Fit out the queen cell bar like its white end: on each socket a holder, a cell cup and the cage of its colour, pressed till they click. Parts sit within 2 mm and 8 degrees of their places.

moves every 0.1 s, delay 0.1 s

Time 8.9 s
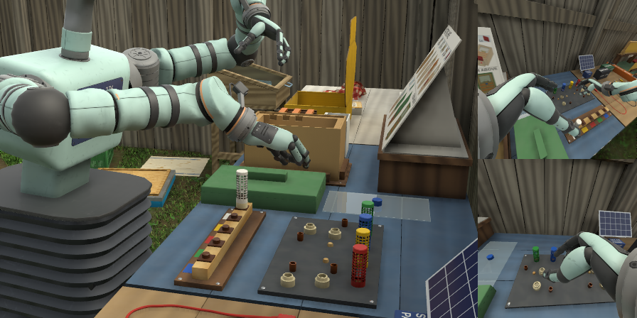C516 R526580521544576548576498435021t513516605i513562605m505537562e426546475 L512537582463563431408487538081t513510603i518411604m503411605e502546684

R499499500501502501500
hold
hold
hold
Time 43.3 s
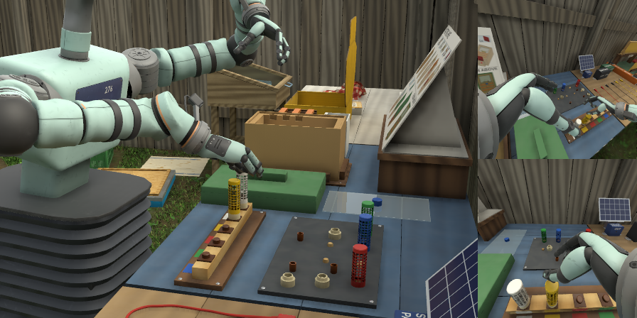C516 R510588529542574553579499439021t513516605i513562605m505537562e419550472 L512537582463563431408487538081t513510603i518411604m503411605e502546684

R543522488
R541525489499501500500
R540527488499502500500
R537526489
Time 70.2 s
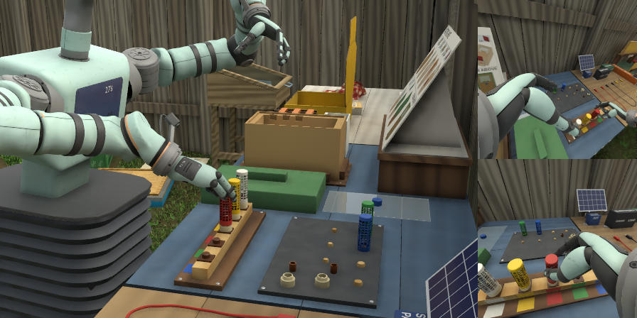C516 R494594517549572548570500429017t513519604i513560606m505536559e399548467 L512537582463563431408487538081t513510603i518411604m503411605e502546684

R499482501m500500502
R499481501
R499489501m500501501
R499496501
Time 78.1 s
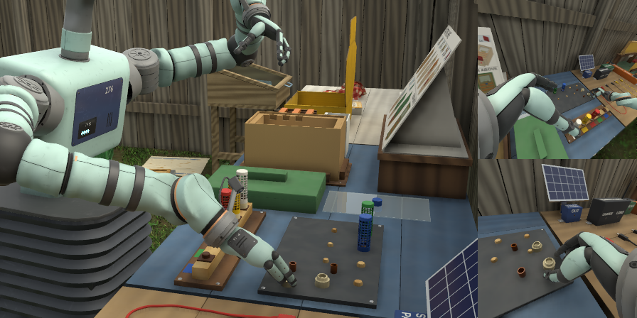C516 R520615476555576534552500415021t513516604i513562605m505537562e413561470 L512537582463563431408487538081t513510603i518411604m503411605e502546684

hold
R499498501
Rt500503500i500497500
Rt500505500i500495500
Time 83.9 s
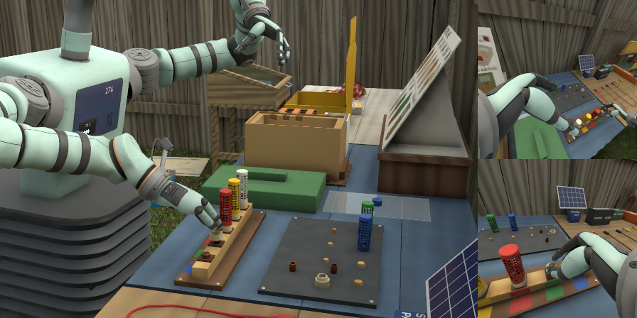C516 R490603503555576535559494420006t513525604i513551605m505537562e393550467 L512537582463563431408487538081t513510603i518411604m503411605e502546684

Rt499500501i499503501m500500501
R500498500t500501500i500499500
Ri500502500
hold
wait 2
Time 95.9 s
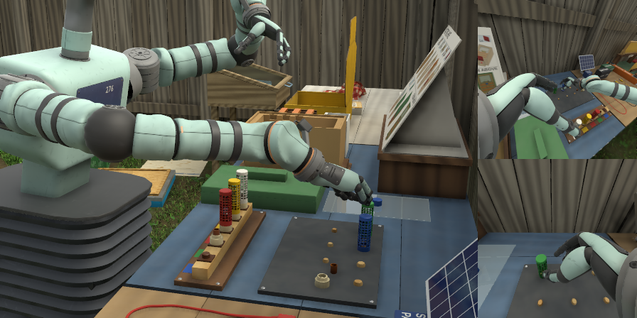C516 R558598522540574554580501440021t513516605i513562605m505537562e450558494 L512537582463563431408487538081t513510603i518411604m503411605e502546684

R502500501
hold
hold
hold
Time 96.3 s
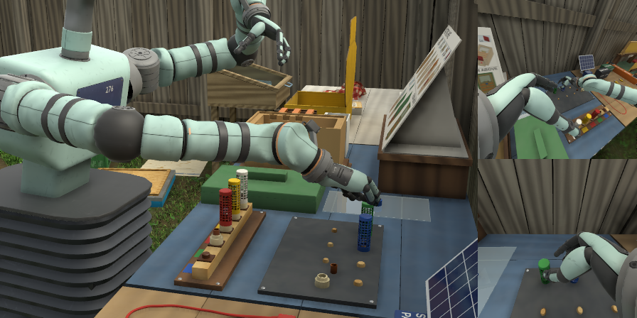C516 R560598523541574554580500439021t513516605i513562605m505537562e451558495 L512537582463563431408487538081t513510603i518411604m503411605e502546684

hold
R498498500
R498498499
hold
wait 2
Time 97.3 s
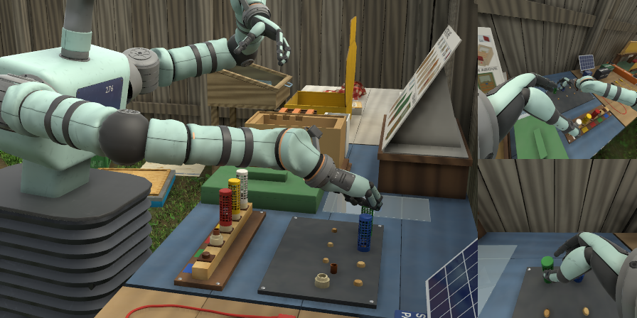C516 R562603525541574554580501439021t513516605i513562605m505537562e453561498 L512537582463563431408487538081t513510603i518411604m503411605e502546684

R500502504
hold
hold
Rt500504500i500498500
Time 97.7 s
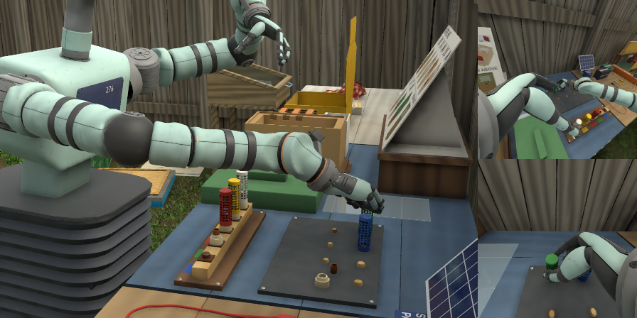C516 R563604526541574554580500439021t513516605i513562605m505537562e454562499 L512537582463563431408487538081t513510603i518411604m503411605e502546684

Rt500506500i500495500
Rt500506500
Rt500505500i500495500
Rt500505500i500495500
Rt500504500i500495500
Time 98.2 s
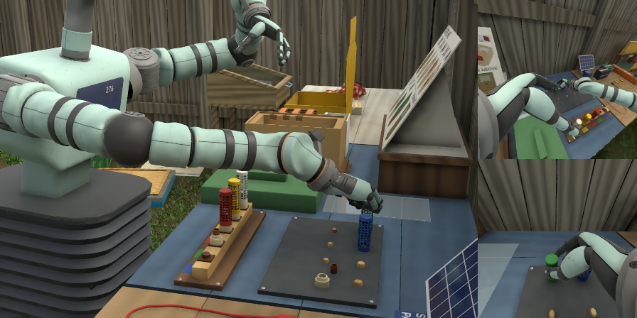C516 R563604526541574554580500439011t513523605i513557605m505537562e454562499 L512537582463563431408487538081t513510603i518411604m503411605e502546684

Rt500501500i500499500
Rt500505498i500495498m500500499
R498497500t500507498i501493498m500500497
R498490500t500508498i501492498
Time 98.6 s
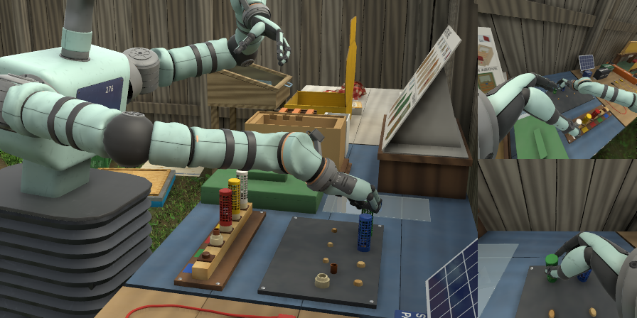C516 R563604526541574554580500439009t513524605i513555605m505537562e454562499 L512537582463563431408487538081t513510603i518411604m503411605e502546684

R495483499m500500497
R479482494500502500500m500500497
R461484488500504500500
R452488485500505500500
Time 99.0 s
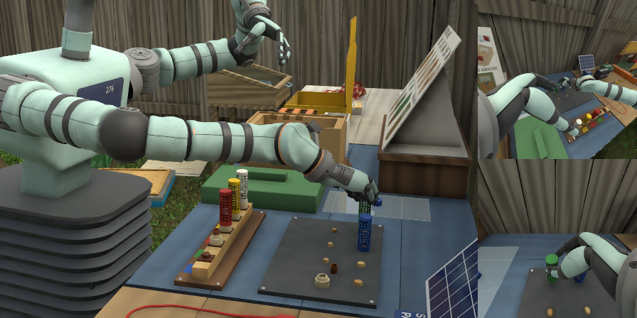C516 R557598524542574553578500437009t513524605i513555605m505537558e447557490 L512537582463562431408487538081t513510603i518411604m503411605e502546684

R450490484500506500500m500500497
R450491485500505500500e464490471
R451492486500505501500e463488475
R451493485501505501500e463490479
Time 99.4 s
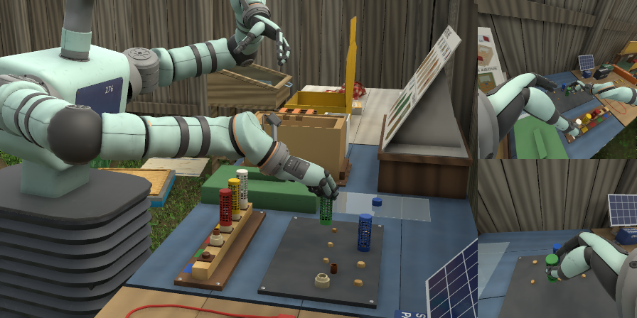C516 R536594517547573549572499431009t513524605i513555605m505537555e430553477 L512537582463563431408487538081t513510603i518411604m503411605e502546684

R451492485501505501500
R451493485500505501500
R451493485500505501500
R451494485500505500500
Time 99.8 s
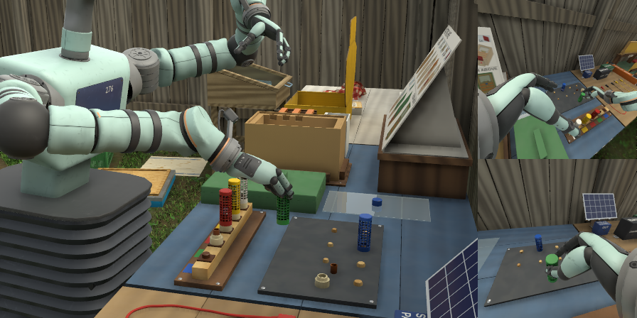C516 R515591511551573545566500425009t513524605i513555605m505537555e412548470 L512537582463563431408487538081t513510603i518411604m503411605e502546684

R452495485500505500500
R456495487500505501500
R462497489501504501500
R473499492
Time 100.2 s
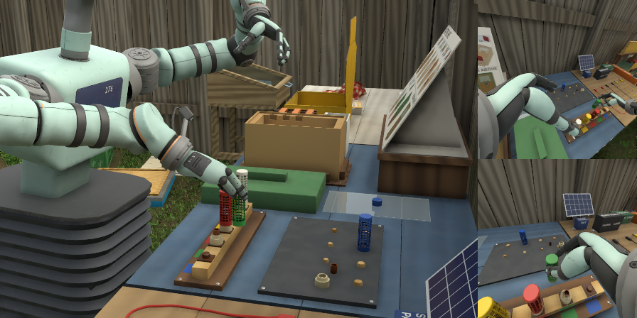C516 R496589504554573541560500420009t513524605i513555605m505537555e393543468 L512537582463563431408487538081t513510603i518411604m503411605e502546684

R484500496
R493500499
R498499500
hold
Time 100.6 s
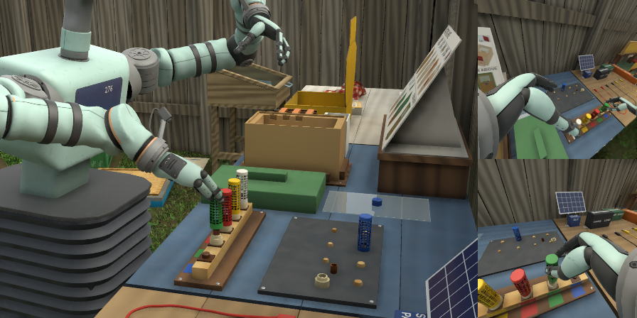C516 R490589502555573541560500420009t513524605i513555605m505537555e388541468 L512537582463563431408487538081t513510603i518411604m503411605e502546684

hold
hold
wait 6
R500499501
hold
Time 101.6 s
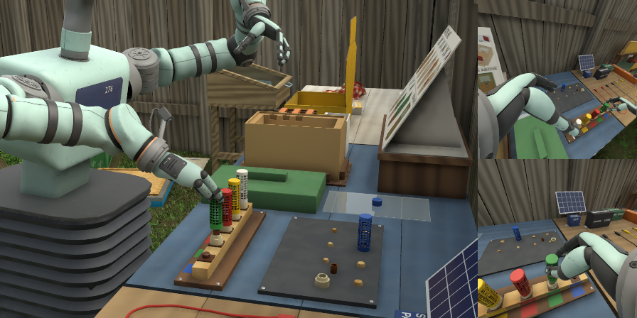C516 R490589502554573541560501420009t513524605i513555605m505537555e389542468 L512537582463563431408487538081t513510603i518411604m503411605e502546684

hold
hold
R499501501
R499504502
R499505501
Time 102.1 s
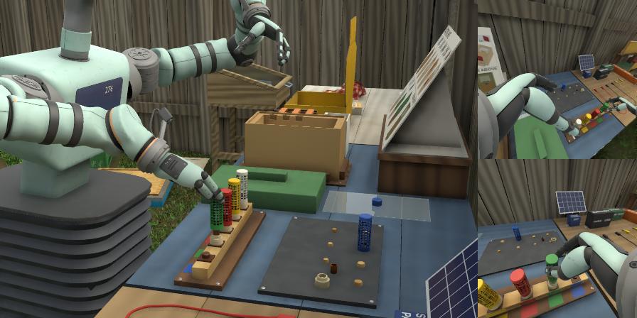C516 R490590503554573541560501420009t513524605i513555605m505537555e389542468 L512537582463563431408487538081t513510603i518411604m503411605e502546684

R499506501t502508498m500501499
R499506501
R499505501
hold
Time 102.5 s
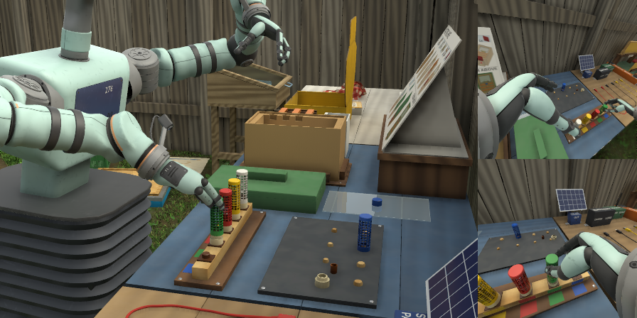C516 R490593503554573541560501420009t514524604i513555605m505538554e390544468 L512537582463563431408487538081t513510603i518411604m503411605e502546684

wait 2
Rt500504499i500497499
Rt501500500i500499500
Rt500499500i500501500
Rt500498500i500501500
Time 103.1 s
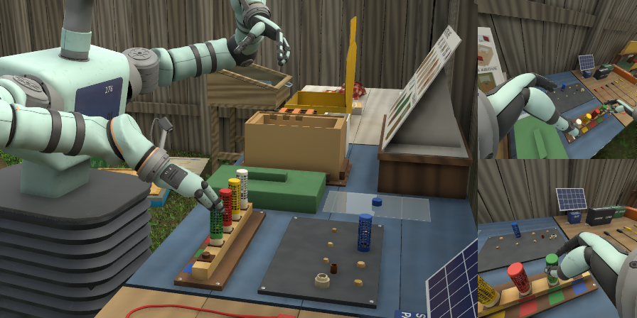C516 R490594503554573541560501420011t514523605i513556605m505538554e390544468 L512537582463563431408487538081t513510603i518411604m503411605e502546684

Rt500498500i500502500
Rt500497500i500503500
Rt500497500m500500501
Rt499497500m500499504
Rm500500505
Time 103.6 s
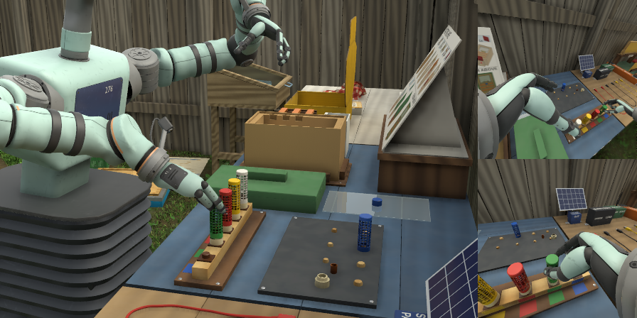C516 R490594503554573541560501420016t514520605i513559605m505538554e390544468 L512537582463563431408487538081t513510603i518411604m503411605e502546684

Rm500500505
R499493500m500500502
R499482500m500500502
R499480501m500500502
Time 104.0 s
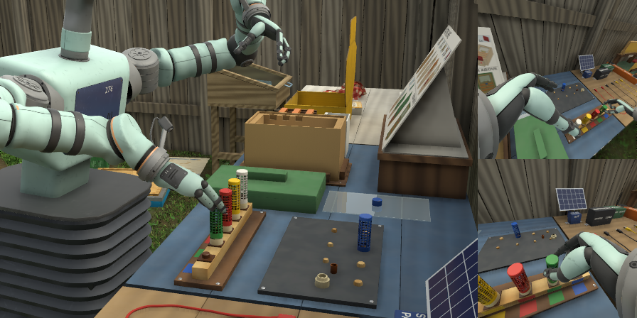C516 R490592503554573541560501420017t513519605i513560605m505537559e389542468 L512537582463563431408487538081t513510603i518411604m503411605e502546684

R499489501
Rm500500502
hold
Rt500506500i500494500
Rt499511500i500489500
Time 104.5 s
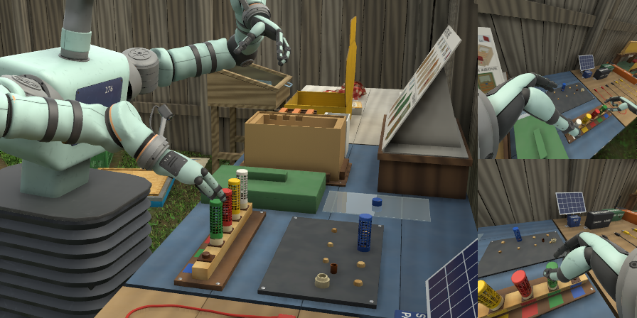C516 R490588503554573541560501420017t513519605i513560605m505537562e388541468 L512537582463563431408487538081t513510603i518411604m503411605e502546684

R499498501t500503500i500498500
Rt500501500i500498500
Rt500504500i500496500
Rt500503499i500496499
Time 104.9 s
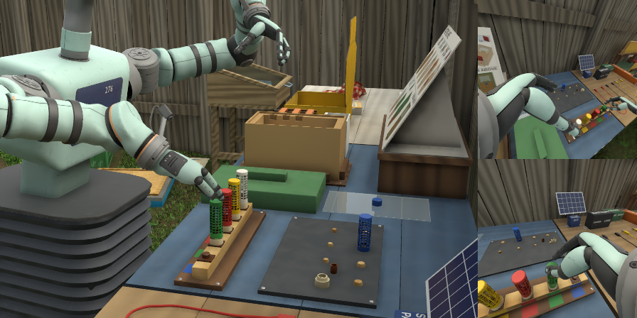C516 R490588503554573541560501420008t513524605i513554606m505537562e388541468 L512537582463563431408487538081t513510603i518411604m503411605e502546684

Rt500502500i500497500
Rt500502499i500497499
R499501501m500500499
R499505501t500501500i500499500m500499500
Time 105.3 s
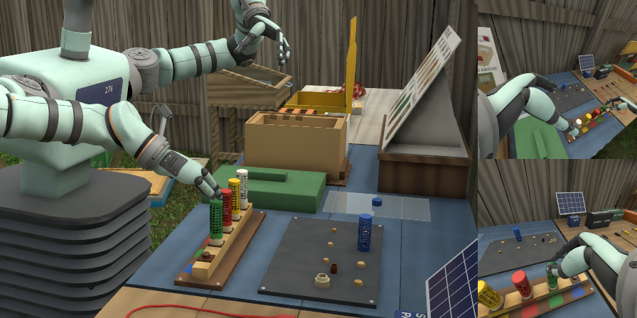C516 R490589503554573541560501420001t513529604i513548605m505537562e389541468 L512537582463563431408487538081t513510603i518411604m503411605e502546684

R499508500i500499500m500500499
R499509500m500500499
R499511501
Rt500502499m500500499
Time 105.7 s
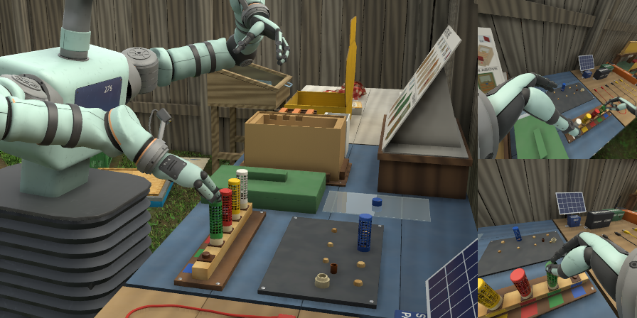C516 R490590503556573540560499420001t513527605i514546604m505537561e389542468 L511537582463563431408487538081t513510603i518411604m503411605e502546684

R500507500
R500504501
R500500501t500501500i499503501
R500496501t499497500i498507501m500500501
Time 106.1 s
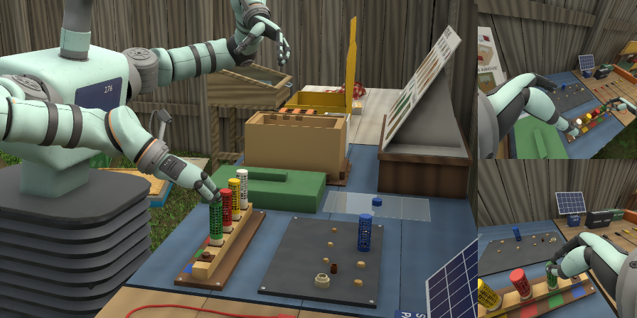C516 R490590502555573541560500420001t513527604i514546604m505537560e389542468 L512537582463563431408487538081t513510603i518411604m503411605e502546684

R499495501t499493500i498512501
R499495501t500491500i499512501m500500502
R499499502t500494500e503499500
R499506501i500504500e505501500
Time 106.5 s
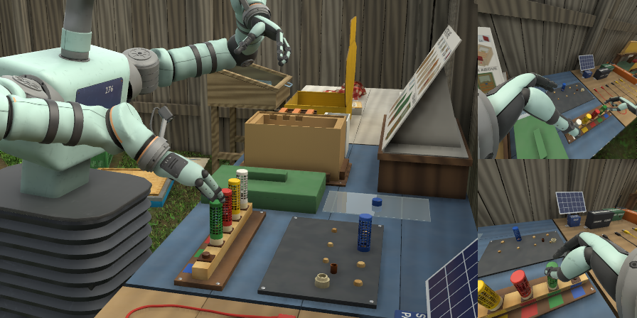C516 R490589503554573541560501420015t513520604i513559606m505537562e389541468 L512537582463563431408487538081t513510603i518411604m503411605e502546684

R499510501
R499509500
R499505500
R499501501
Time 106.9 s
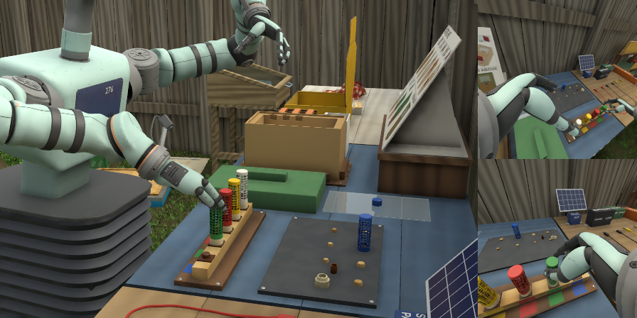C516 R490593502554573541560501420017t513519604i513560605m505537562e390543468 L512537582463563431408487538081t513510603i518411604m503411605e502546684

hold
hold
Rt500505500i500495500
hold
Rt500505500i500494500
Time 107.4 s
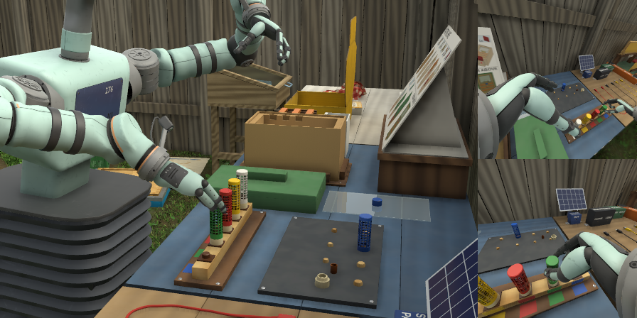C516 R490593503554573541560501420013t513522604i513557606m505537562e390543468 L512537582463563431408487538081t513510603i518411604m503411605e502546684

Rt500499500i500494500
Rt500499500i500496500
Rt500502499i500498499m500500499
R499498501
R499497501i500498499m500500498
Rt500502500
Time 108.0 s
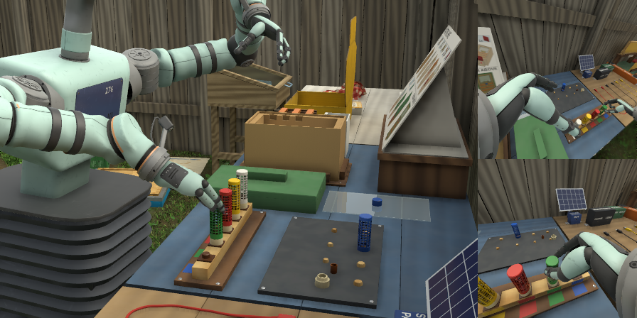C516 R490593503554573541560501420011t513522604i513555605m505537562e390543468 L512537582463563431408487538081t513510603i518411604m503411605e502546684

R499497501
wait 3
Rt500501500i500499500
Rt500500499i500499500
Rt500499500i500501500
Rt500498500i500502500
Rt500497500i500503499
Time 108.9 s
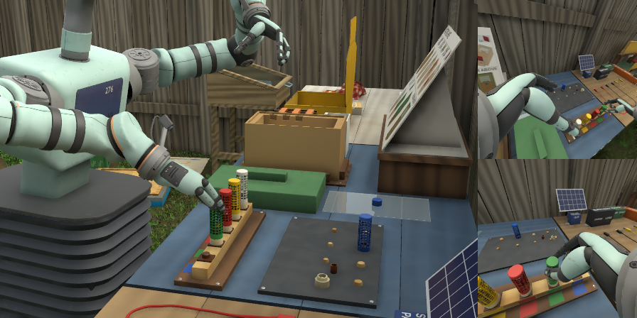C516 R490593503554573541560501420015t512519604i513557605m505537560e390543468 L512537582463563431408487538081t513510603i518411604m503411605e502546684

Rt500497500i500503500
Ri500504500m500500501
Rt501499500
R499495500t501498500i500504500
R499488500m500500501
R506482496499499500500
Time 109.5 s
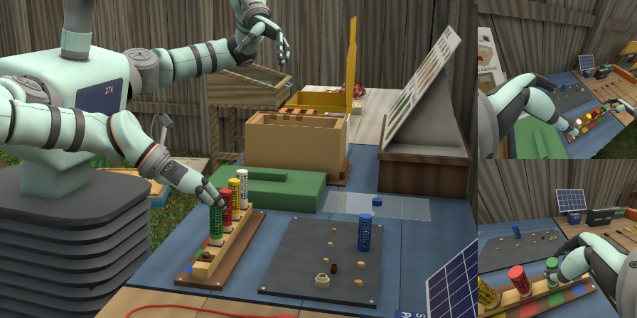C516 R490591502554573541560501420020t513517604i513562605m505537561e389542468 L512537582463563431408487538081t513510603i518411604m503411605e502546684

R517481487499497500500
R527490480500496500500
R532503477500495500500
R534512475499495500500
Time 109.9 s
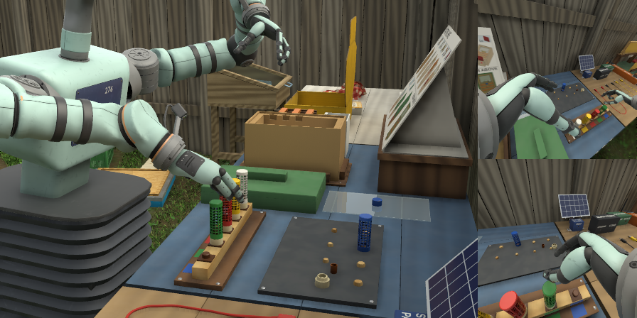C516 R501587495551574544564501423021t513516604i513563605m505537562e394543468 L512537582463563431408487538081t513510603i518411604m503411605e502546684

R533517475499495500500
R532519476499495500500e529511502
R531520476499495500500
R531521476499496500500
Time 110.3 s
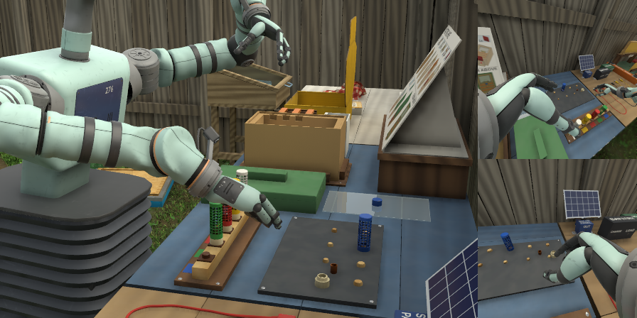C516 R515596484547575547571501429021t513516604i513563605m505537562e406547468 L512537582463563431408487538081t513510603i518411604m503411605e502546684

R530524477499496500500
R528523479499496500500
R525520481499496500500
R519517485499497500500
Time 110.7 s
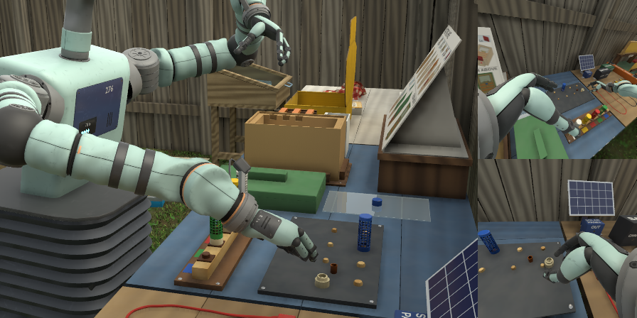C516 R528606474543575550575501434021t513516604i513563605m505537562e419555472 L512537582463563431408487538081t513510603i518411604m503411605e502546684

R511512491
R504507496
R500502499500500499500
R499500501
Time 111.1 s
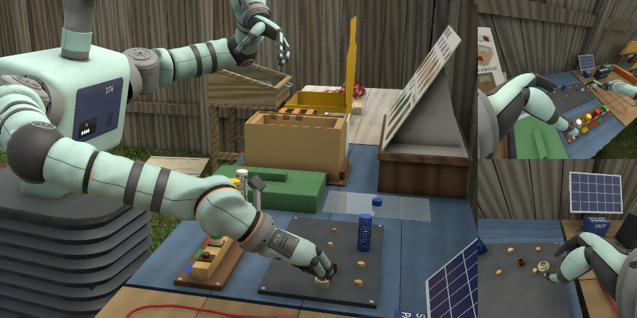C516 R531610471543575551576500435021t513516604i513563605m505537562e423560473 L512537582463563431408487538081t513510603i518411604m503411605e502546684

hold
hold
hold
hold
R498497502
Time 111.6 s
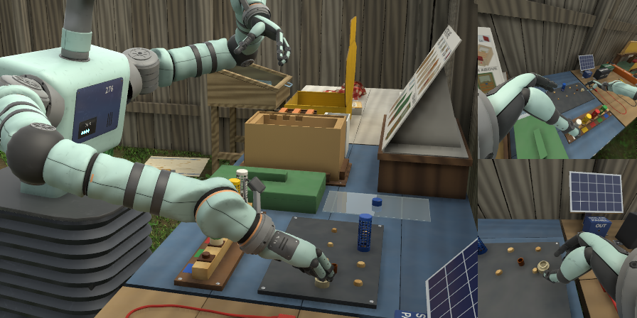C516 R532610471543575551576500435021t513516604i513563605m505537562e423561473 L512537582463563431408487538081t513510603i518411604m503411605e502546684

hold
hold
hold
R503506506
R507513510
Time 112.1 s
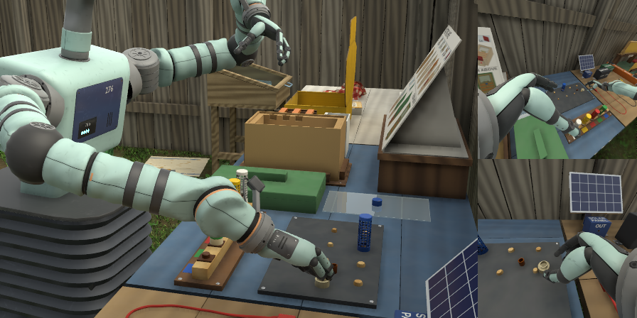C516 R532610472543575550576500435021t513516604i513563605m505537562e424561474 L512537582463563431408487538081t513510603i518411604m503411605e502546684

R506512510
R504507507
R501502504
hold
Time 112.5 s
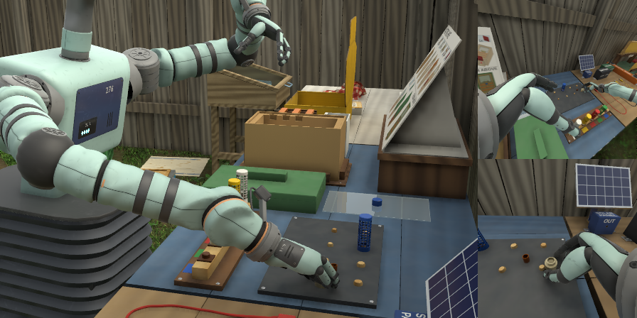C516 R535616475543575551576500435021t513516604i513563605m505537562e427563475 L512537582463563431408487538081t513510603i518411604m503411605e502546684

hold
R499498501t500503500i500497500
Rt500505500i500494500
Rt500505500
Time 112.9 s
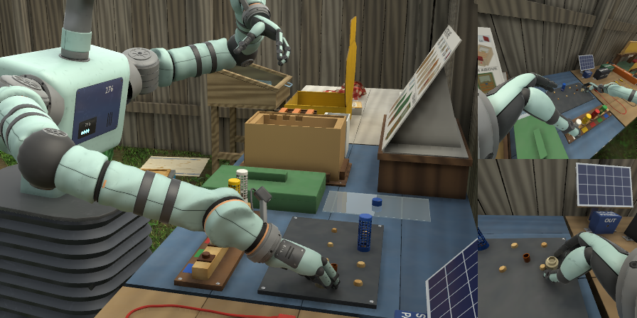C516 R534616475543575551576500435019t513518604i513561606m505537562e427563475 L512537582463563431408487538081t513510603i518411604m503411605e502546684

Rt500504500i500494500
Rt500504500i500494500
Ri500494500
Rt500501500i500497499
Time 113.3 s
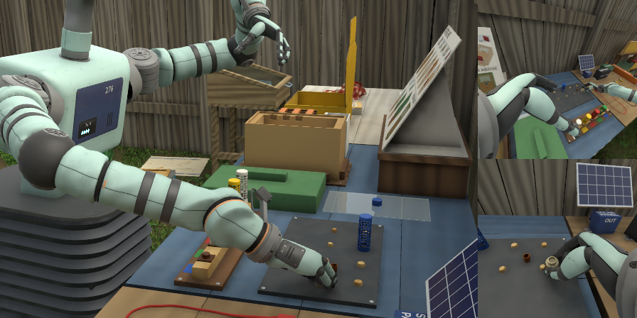C516 R535616475543575551576500435012t513522604i513556606m505537562e427563475 L512537582463563431408487538081t513510603i518411604m503411605e502546684

Rt500505499i501494498m500500499
R499497502t500507498i501493497m500500497
R497492502500501500500t500506499i501495499
R492486503500502500500m500500497
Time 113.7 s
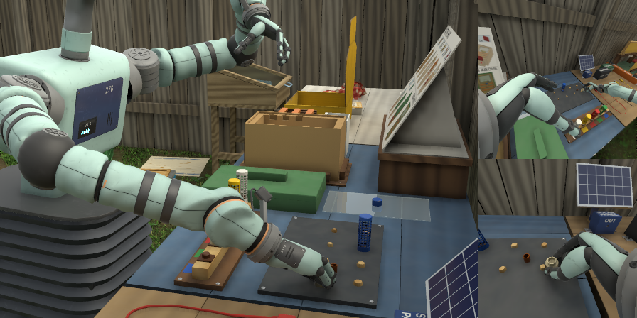C516 R534615475543575550576500435011t513522604i513554605m505537560e426562475 L512537582463563431408487538081t513510603i518411604m503411605e502546684

R478485506500505500500m500500497
R463486510500508500500m500500498
R455489513500509500500
R454491513501509500500
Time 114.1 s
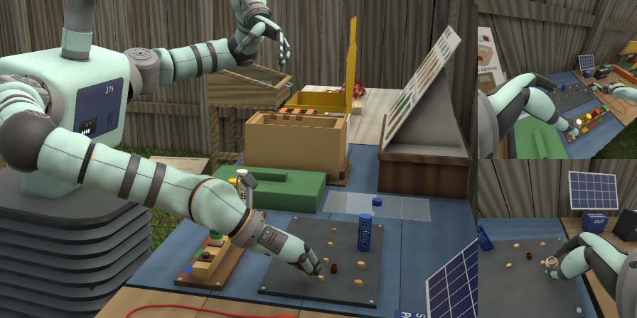C516 R524610478547575546570500428011t513522605i513554606m505537557e413554470 L512537582463563431408487538081t513510603i518411604m503411605e502546684

R455491513501509500500
R455492513500509500500t501506499i500494499
R455493513500509501500t501507498i500493498m500500499
R456494512500509501500i501492498m500500498e471488499
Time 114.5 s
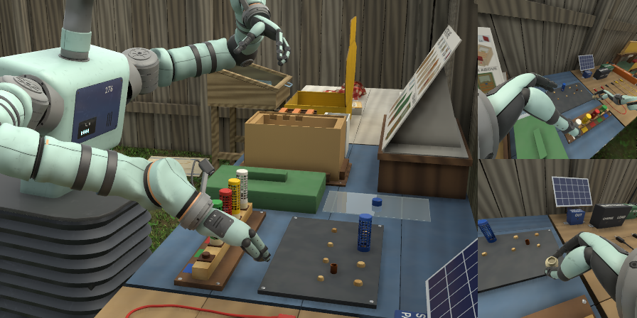C516 R504606483554575539559500419011t513522605i513554606m505537557e396551467 L512537582463563431408487538081t513510603i518411604m503411605e502546684

R460495511500508500500t501507498e475486500
R465497510501507500500i501493498m500500498
R475500507501505501500
R486501504
